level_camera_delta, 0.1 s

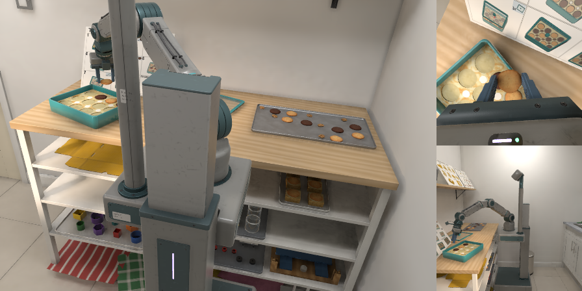R -448 521 1409, -12 95 29, 91 0 40, 47. Base. Camera 630, 3 50 86, 100 -6 0

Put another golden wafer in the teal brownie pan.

R446510503501499501495 B500500500
